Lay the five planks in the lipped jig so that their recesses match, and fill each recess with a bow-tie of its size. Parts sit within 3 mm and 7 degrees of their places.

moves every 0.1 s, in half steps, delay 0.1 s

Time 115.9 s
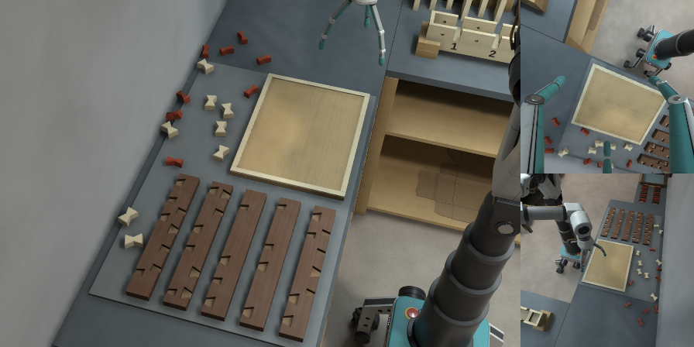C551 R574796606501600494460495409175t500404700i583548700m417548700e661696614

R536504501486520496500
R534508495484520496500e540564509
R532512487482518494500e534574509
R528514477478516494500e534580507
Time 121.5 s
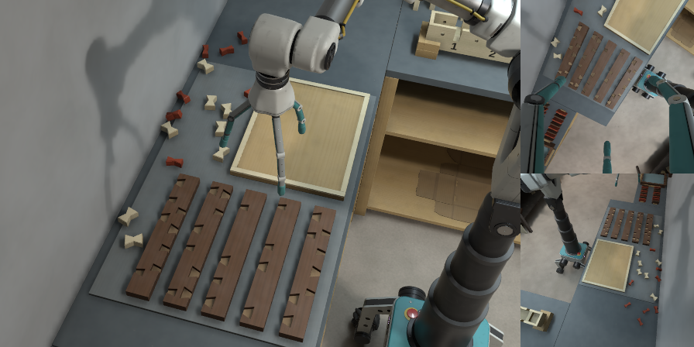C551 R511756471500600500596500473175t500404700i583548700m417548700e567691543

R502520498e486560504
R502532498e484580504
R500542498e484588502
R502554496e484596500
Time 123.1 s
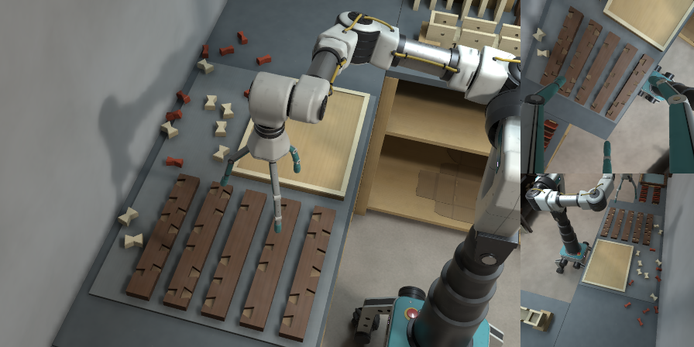C551 R511790471500600500596500473175t500404700i583548700m417548700e559742545

R502554496e486574500
R502548498e486566500
R502544498e486562500
R502542498e486560500
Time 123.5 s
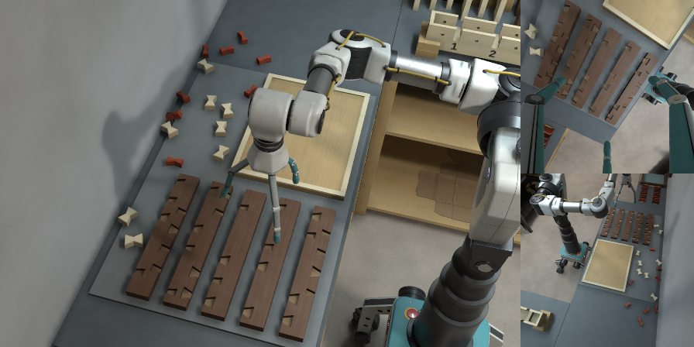C551 R511799471500600500596500473175t500404700i583548700m417548700e557754545

R502540498e486558500
R502542496e486558500
R502540496e484556500
R502544496e482564500
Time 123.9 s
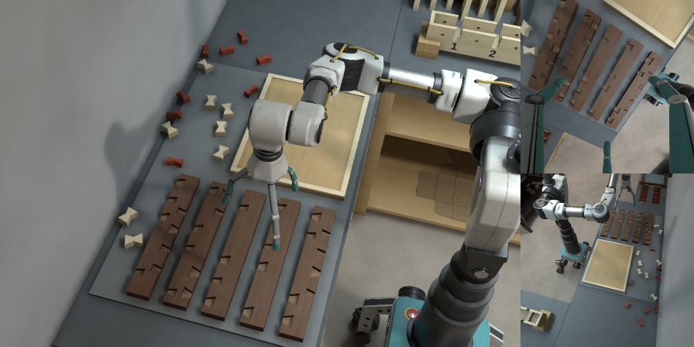C551 R511807471500600500596500473175t500404700i583548700m417548700e555764545

R502548498e480570500
R502544498e480570500
R504534496e480564498
R504522498e482550496
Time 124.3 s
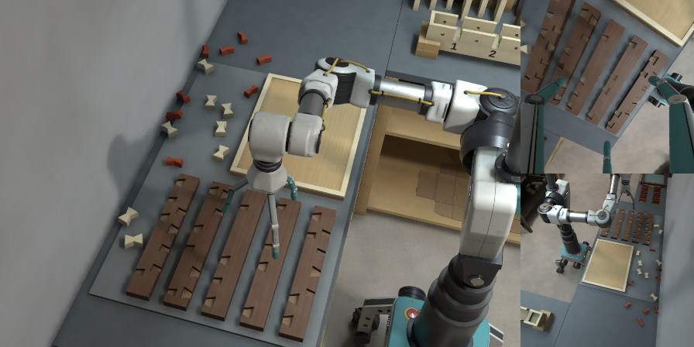C551 R511815471500600500596500473175t500404700i583548700m417548700e552776546

Re488532496
hold
R504498496
hold
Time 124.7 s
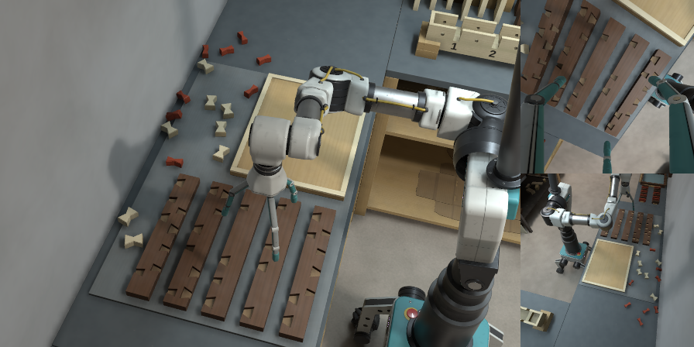C551 R511817471500600500596500473175t500404700i583548700m417548700e549782545

hold
hold
hold
B495497500
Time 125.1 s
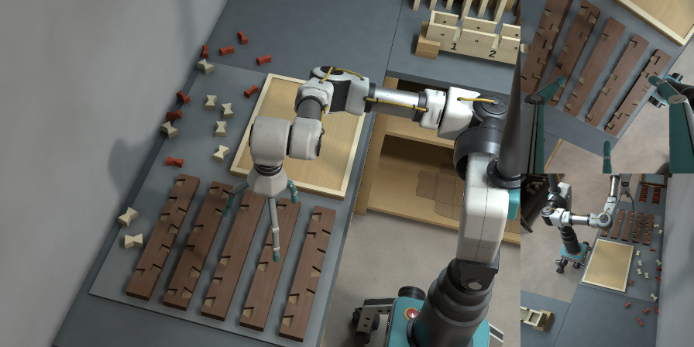C551 R511817471500600500596500473175t500404700i583548700m417548700e549782545

B485488500
B473477500
B466469500
B465468500
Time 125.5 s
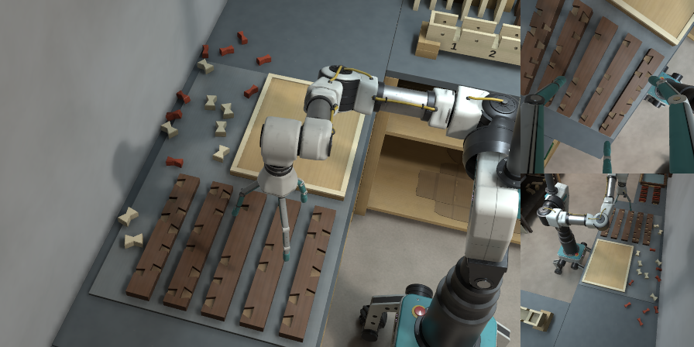C551 R519817473501600501596499473175t500404700i583548700m417548700e556782548

B471474500
B483486500
hold
hold
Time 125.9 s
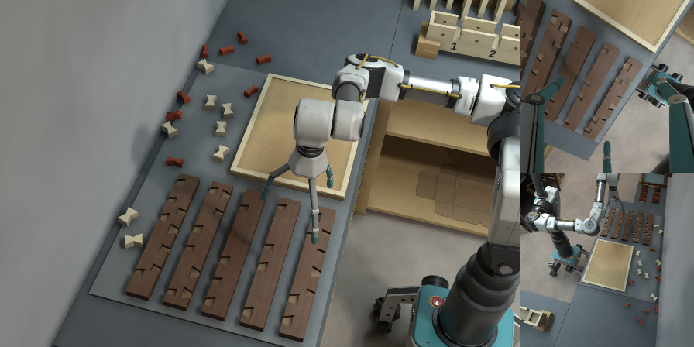C551 R533816483500600499596500473175t500404700i583548700m417548700e570782556

hold
hold
hold
hold
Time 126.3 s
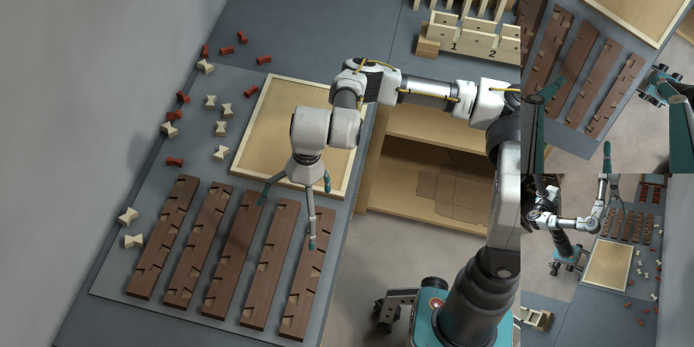C551 R531817479500600500596500473175t500404700i583548700m417548700e570782554

hold
hold
R502498498
hold
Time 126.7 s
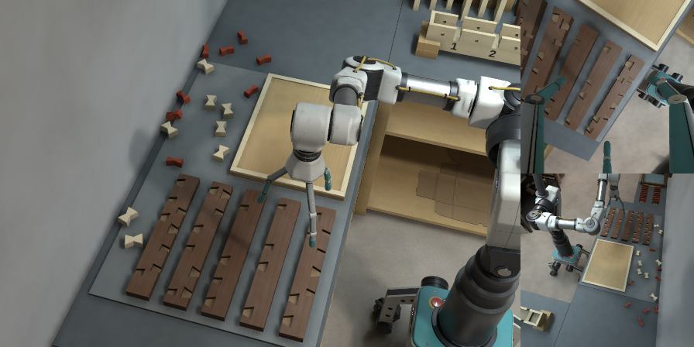C551 R531817481500600500596500473175t500404700i583548700m417548700e570782555

hold
R502500496e502494506
R500504496t500503500i498499500m502499500e502488506
R498512494t500508500i493496500m507496500e502488508
R496522492t500512500i490494500m510494500e502492506
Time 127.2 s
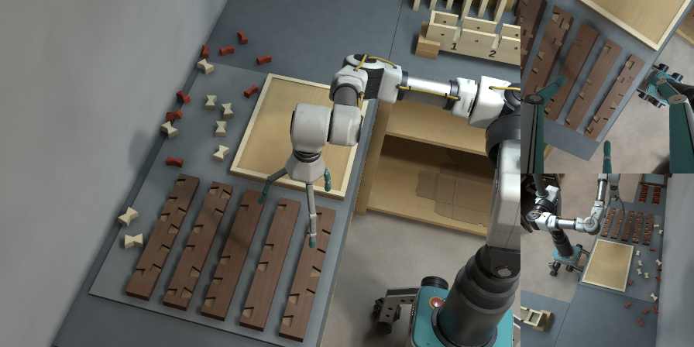C551 R531818480500600500596500473171t500408700i580546700m420546700e570780556

R494532486t500511500i490495500m510495500e502490506
R492540484t500511500i491495500m509495500e504484508
R490546484t500511500i491495500m509495500e502480504
R490548484t500511500i491494500m509494500e502480502
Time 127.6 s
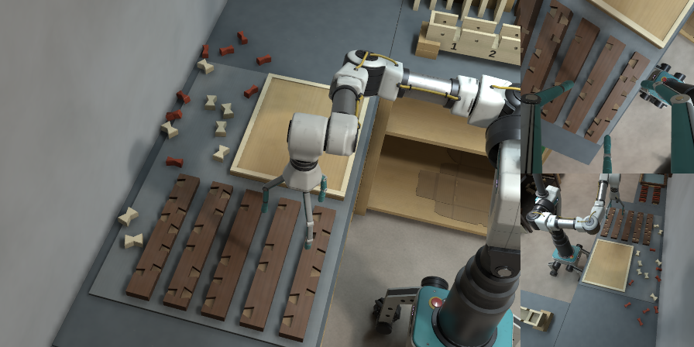C551 R530823479500600500596500473144t500422700i568540700m432540700e570779556

R490548484t500511500i491494500m509494500e502484500
R490548484t500511500i490494500m510494500e500496496
R490548482t500511500i490495500m510495500
R490548482t500510500i490495500m510495500
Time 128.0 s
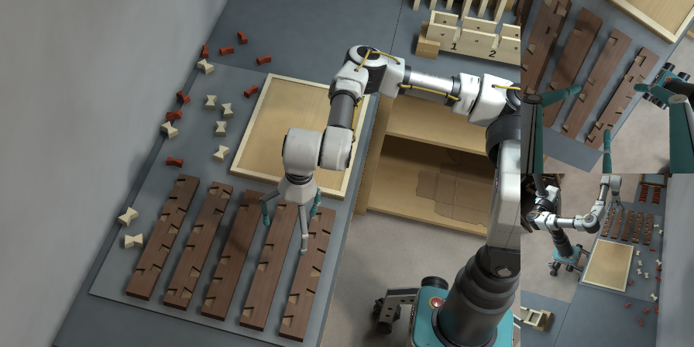C551 R528833476500600500596499472111t500439700i554531700m446531700e571776555

R488548484t500504500i495497500m505497500
R490548484i500499500m500499500
R490546484t500501500i498499500m502499500
R490544484t500507499i491495499m509495499
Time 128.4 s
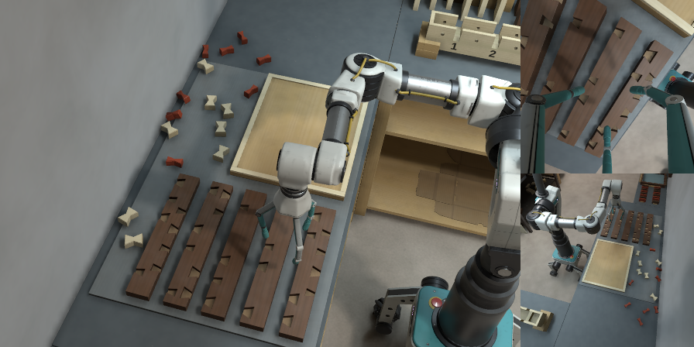C551 R526841474501600500596499473101t500444700i550528700m450528700e570779554

R490536482t500501500i498499500m502499500
R490528484t500499500
R492520486
R494516490
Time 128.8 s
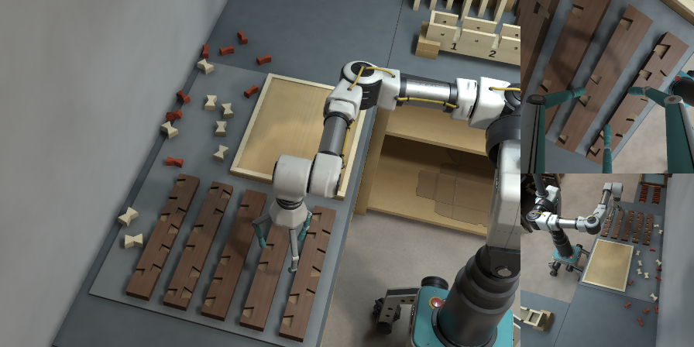C551 R524847471501600500596499473095t500446700i547527700m453527700e569783551

R498512494
R500512496
R502510496
R502508498
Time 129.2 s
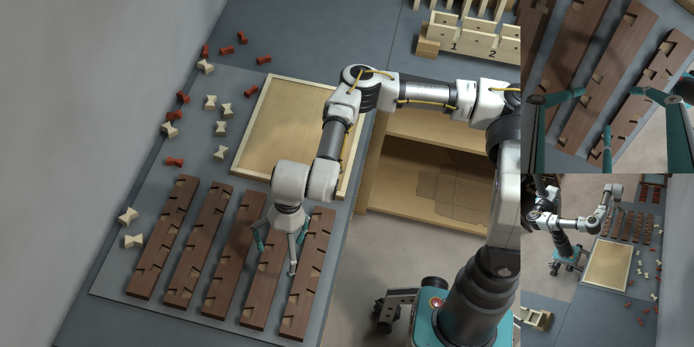C551 R523850471500600500596500473096t500445700i547527700m453527700e569785550

hold
R502500498
hold
hold
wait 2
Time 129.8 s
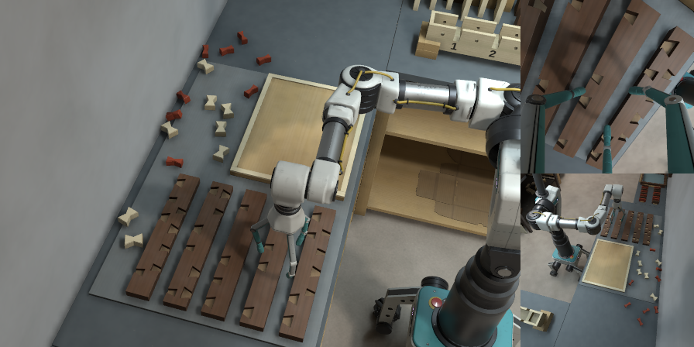C551 R523851470500600500596500473096t500445700i547527700m453527700e569786550

hold
R502498500
hold
hold
R502500500
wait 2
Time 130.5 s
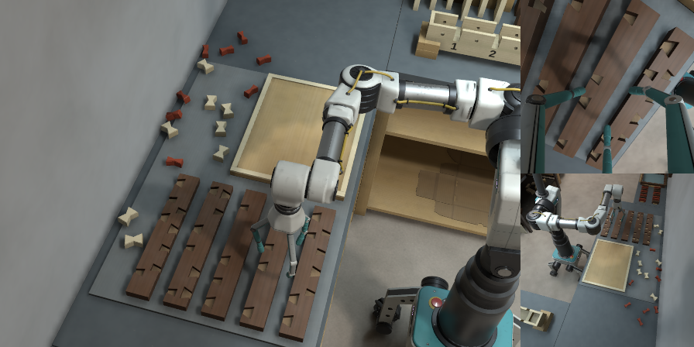C551 R523851471500600500596500473096t500445700i547527700m453527700e569786550

R500494498
R500492498
R500484498500502502500
R500482500500506502500
R496482502500520500500
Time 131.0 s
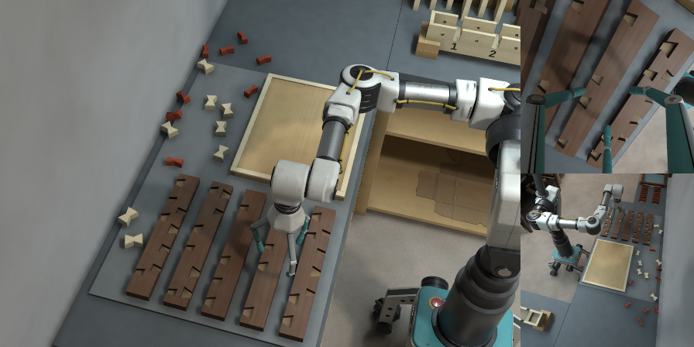C551 R523849471500600500596500472096t500445700i547527700m453527700e569785550

R492488506502536500500
R486494508502556500500e500492498
R482498512502570500500e500492500
R480498516500580500500e500494504
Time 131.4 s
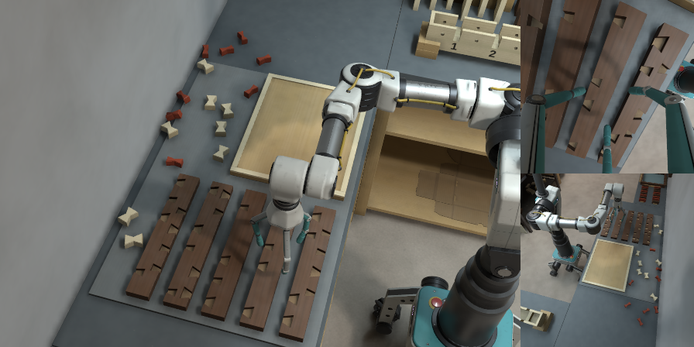C551 R521848472500600500589500455096t500445700i547527700m453527700e569784550

R478498516500584500500
R478498516500584502500
R480500514500580502500
R484504512500568502500
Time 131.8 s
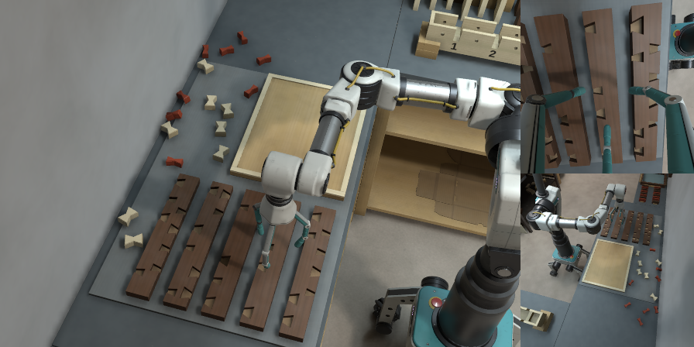C551 R517848475500600500558500418096t500445700i547527700m453527700e569783551

R488506510500552500500
R494510504500530500500
R498512500500514500500
R500512498
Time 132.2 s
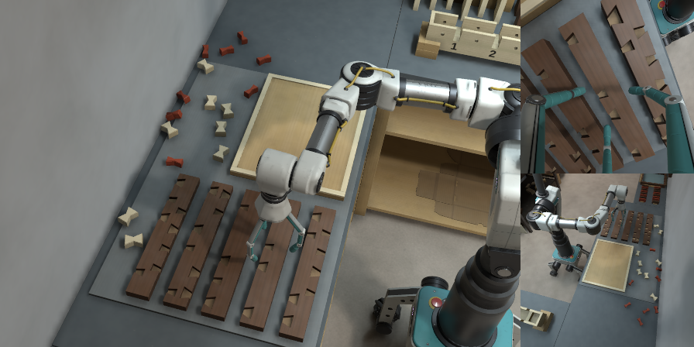C551 R515849477500600500527500404096t500445700i547527700m453527700e569784551

hold
hold
R502500498
hold
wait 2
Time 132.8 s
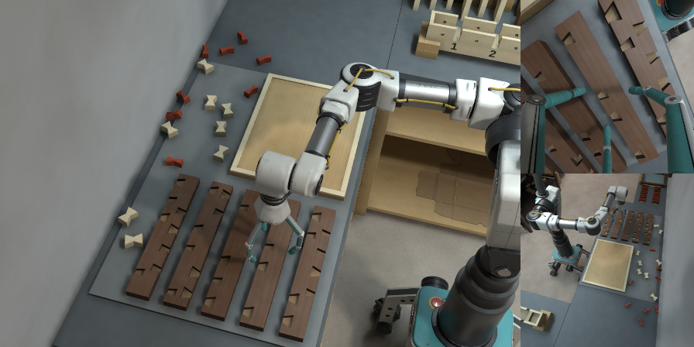C551 R515851477500600500525500403096t500445700i547527700m453527700e569785552

R502500498
R502504498
R504516498500502500500
R504528498t500503500i498499500m502499500
R504538498t500505500i496498500m504498500e500516498
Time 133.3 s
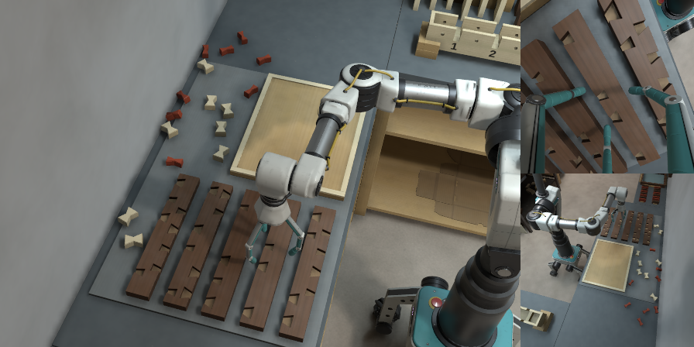C551 R515852477500600500525500403096t500445700i547527700m453527700e569786552

R502540498t500505500
R500530498t500505500i496498500m504498500
R502520498t500505500i496498500m504498500
Rt500505500i496497500m504497500
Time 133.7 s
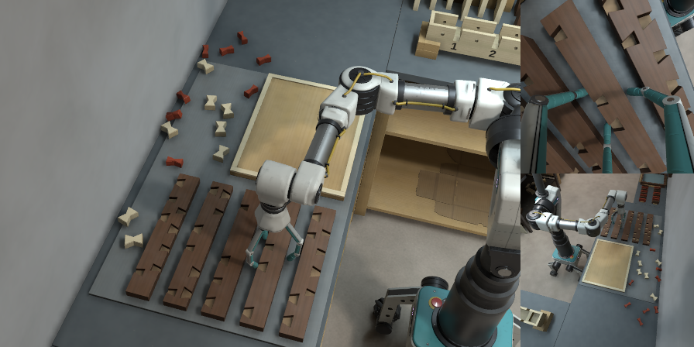C551 R515859477500600500524500403084t500452700i542525700m458525700e569789552

R502502498t500505500i496497500m504497500
Rt500505500i496497500m504497500
Rt500505500i500500499m505498500
Rt500505500m505498500
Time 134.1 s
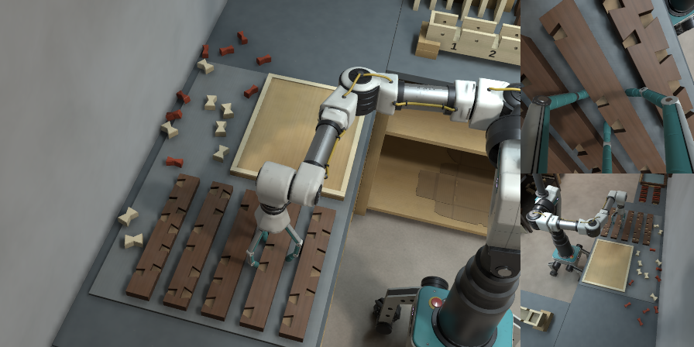C551 R515860477500600500524500403075t500458700i541524699m463521700e569789552

Rt500501500i499499500m501500500
Rt500504499i490494499m507496499
Rt500509498i482490498m513493497
Rt500514497i479488496m518491496
Ri479487496m514496497
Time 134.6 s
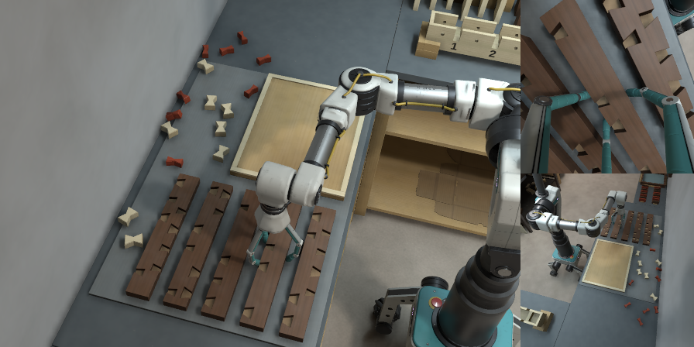C551 R515860477500600500524500403068t500461699i540524699m468515699e569789552

Rt500513498m513500498
R502498496i479485497m512502499
Rm513503499
Rt500509498m513503498
hold
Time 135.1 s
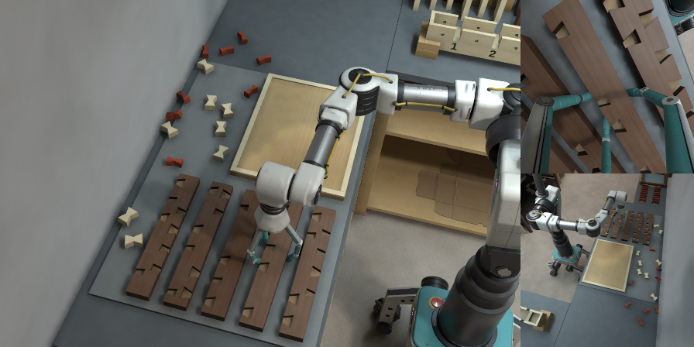C551 R515860477500600500524500403063t500466698i541525700m471514699e569789552

R502496498i479483496m513504498
R502490498
R502474498t501508499m513505498
R502450498t500509499i476487496m512494497
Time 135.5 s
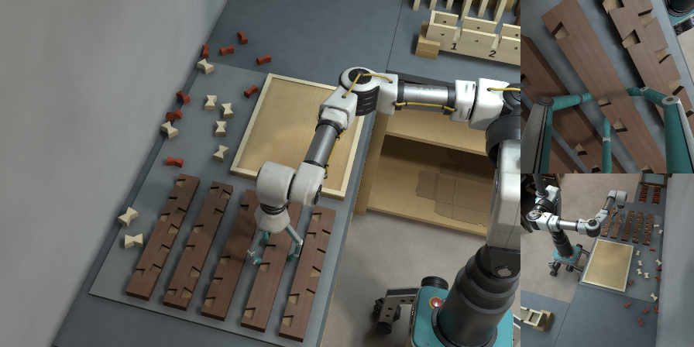C551 R515859477500600500524500403063t500466698i543524700m473515698e569789552

R502432498
R502422500502502500500
R502432508500510498500i477484496m511500498
R502452524500520498500i479483496m511503498
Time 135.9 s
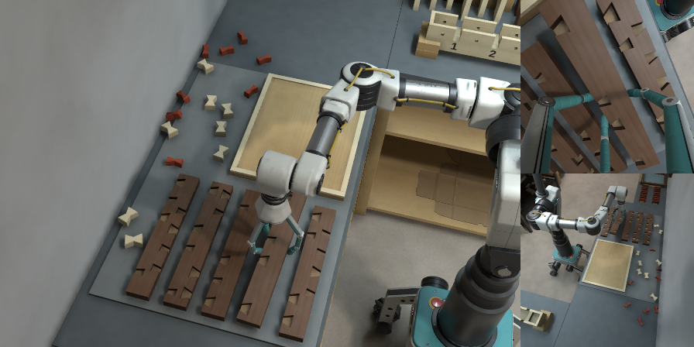C551 R515849477500600500524501403059t500468698i541526700m474508698e569785552

R505474544500538500500e509488540
R507488564500554500500m511504498e513494558
R508494578500568500500e519498572
R510496586498576500500e521502576
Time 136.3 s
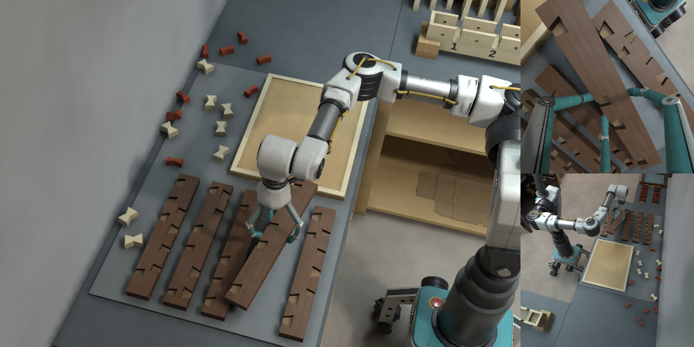C551 R516844485500600500500500400059t500468698i542525700m475509698e570782557

R510496590498580500500e526502578
R510496592500580500500m510505498
R508496592500580498500
R508496590500580498500
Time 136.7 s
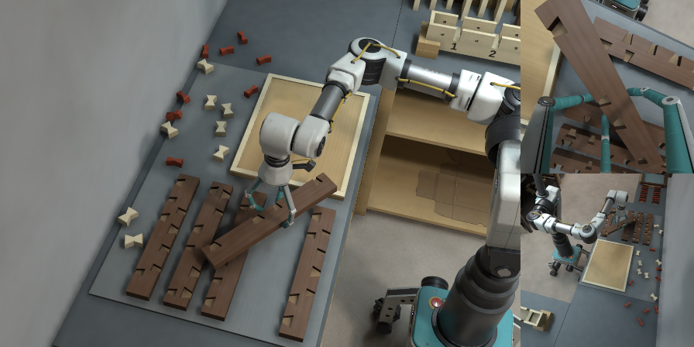C551 R517844502500600500454500411059t500468698i542525700m475510698e575782571

R508496590500580498500
R510496590500580500500
R510494590500580500500e539498565
R510496590500580500500i477483495m511505498e541498563
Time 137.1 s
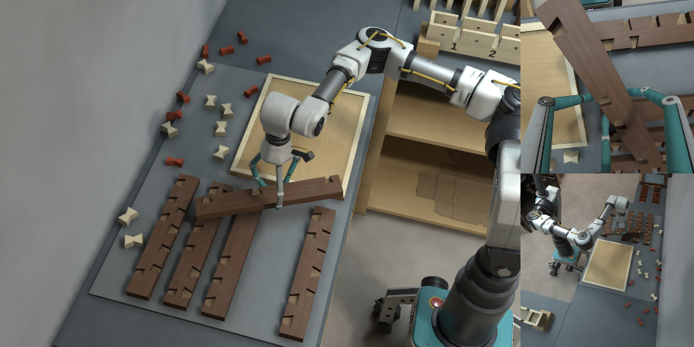C551 R518844520500600499415500448059t500468698i543525700m475510697e582782586

R508494590500580500500e541498559
R510496590500580500500e541502555
R508494590498580500500i475486495m508498498e541502553
R510494590498580500500e543502551
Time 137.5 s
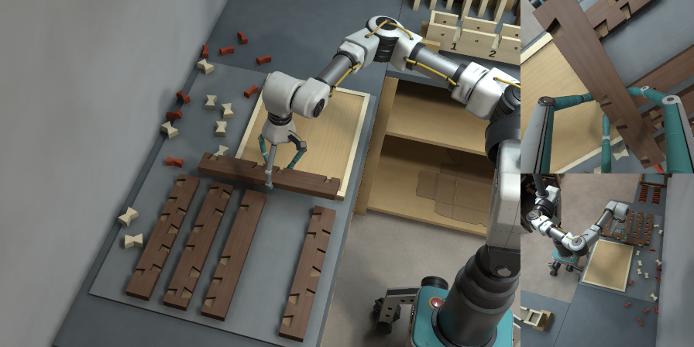C551 R519844534500600499401500488059t500469698i544524700m476511697e588782593

R508496590500580500500e543502547
R510496590500580500500i478484496m510501498e543500545
R510496590500580498500e541500541
R510494590500580500500m511503498e541502539
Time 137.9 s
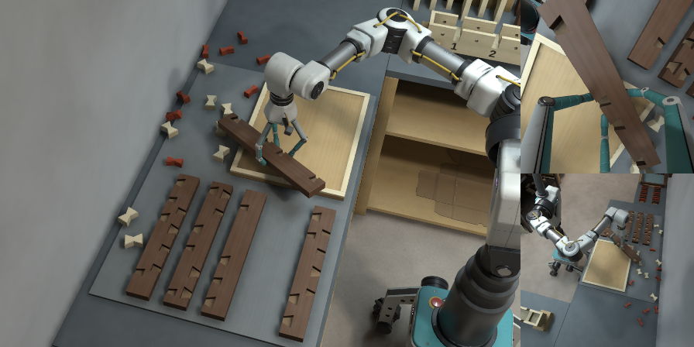C551 R521844552500600498409500541059t500468698i542525700m474508697e597782604

R508494590500580500500e541502537
R508494590500580500500e539502533
R508496590500578500500e539502531
R508496588500576498500e537502527
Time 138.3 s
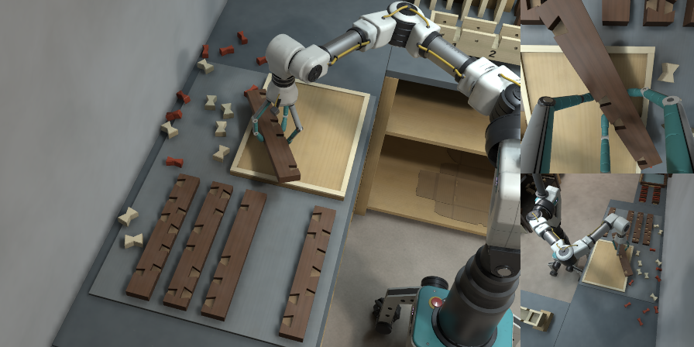C551 R522844566500600498434501575059t500469698i542525700m475509697e603782609

R509498576500568500500i478483496e530502523
R507500562500556500500
R505504542500538500500
R502508522502522500500
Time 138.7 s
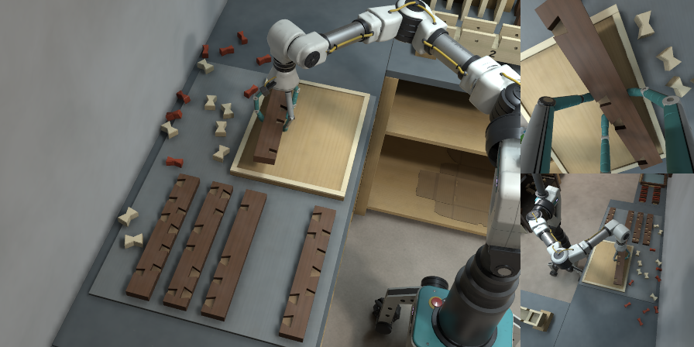C551 R523845580499600497470502595059t500468698i542525700m475509697e609782614

R502510506
R502508498
hold
R502498498
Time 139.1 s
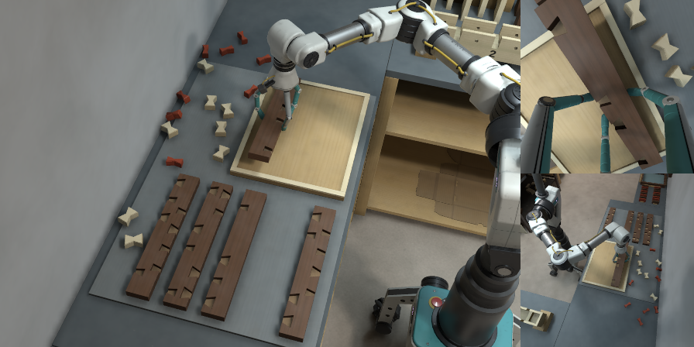C551 R523847581499600498474502597059t500468698i543525700m475509697e610783614

R502496498500500500500i478483496m511503498
hold
hold
hold
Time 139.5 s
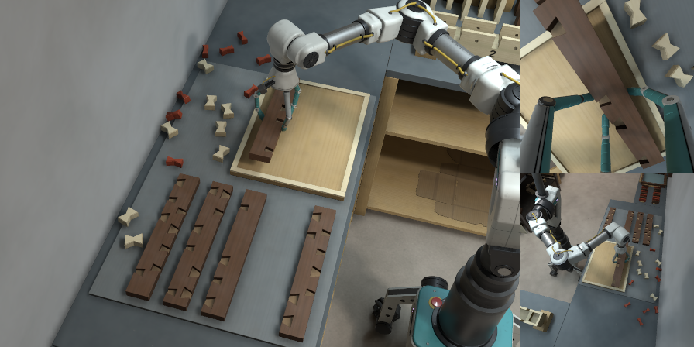C551 R523847582500600498474502597059t500468698i543524700m476510697e610783614

Ri475487496m508499498
hold
hold
Ri478484496m510502498
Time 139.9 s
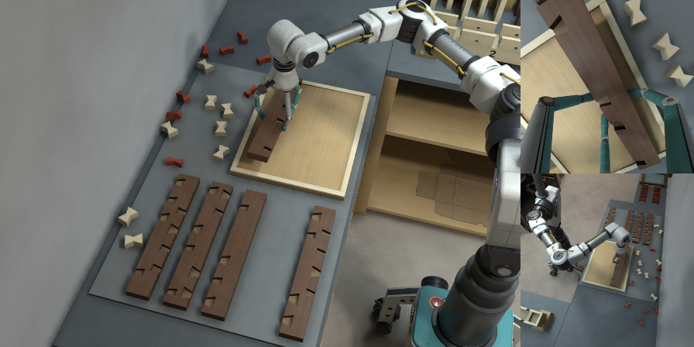C551 R523847582500600498474502597058t500469698i541526700m474508697e610783614

hold
R502494496i479483496m511503498
hold
hold
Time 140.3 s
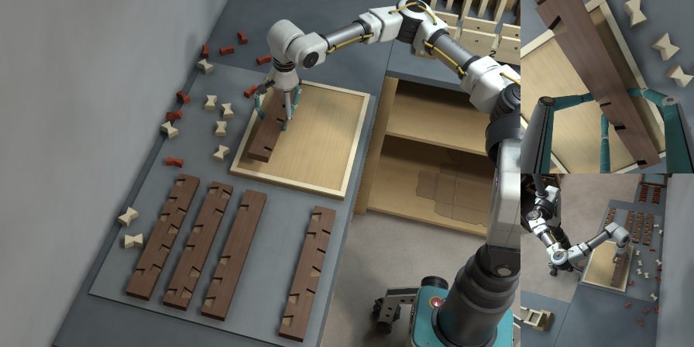C551 R523847581500600498474502597059t500468698i542525700m475509697e610783614

R500494498
hold
R496494498504498500500
R494494496506498498500
R490494496508498496500
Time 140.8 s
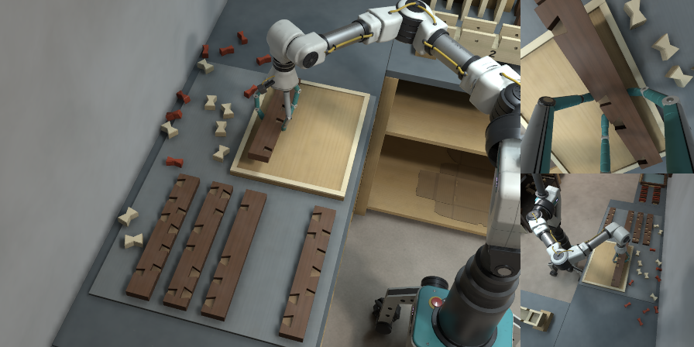C551 R523847582500600498474502596059t500468698i543525700m475509697e609783614

R488494496510498496500
R488498496510496496500i478483496m511503498
R488502496510496496500
R492510496
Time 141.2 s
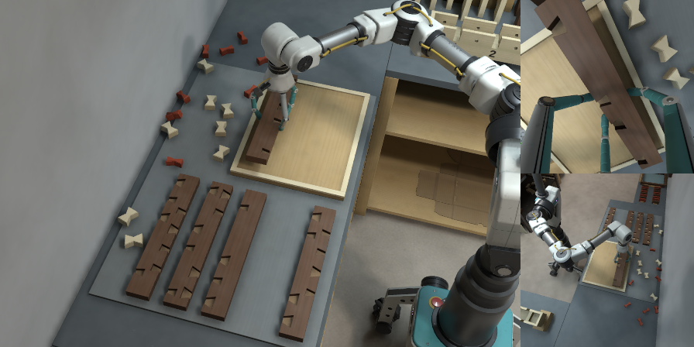C551 R521847582502600503472498596059t500468698i543524700m475509697e605782611

R496518496506498498500
R500520498504500500500i475487495m508500498
R502518498
R502510498
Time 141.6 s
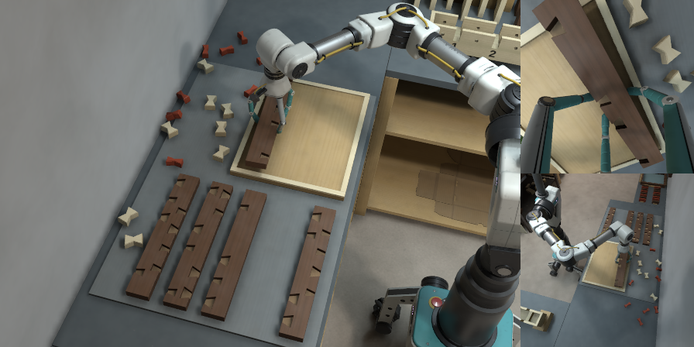C551 R520850582504600506471495595059t500468698i543524700m476509697e603784609

R502504500i478484496m510501498
R502500504
R502498506
R504500504502500500500i478484496m511502498
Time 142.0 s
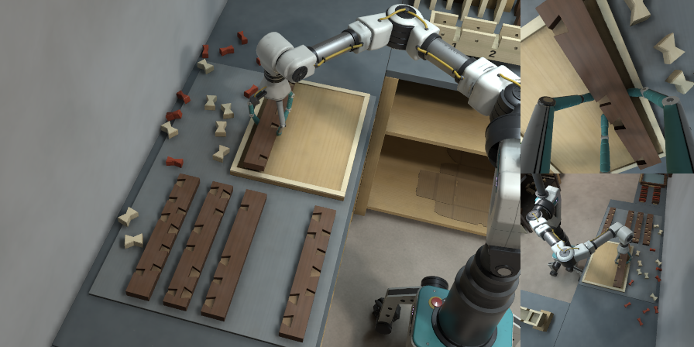C551 R520852582504600507471495596058t500468698i542525700m475508697e603785610

R502502500504500500500
R502504496
R500504494504500500500
Ri478483496m511504498
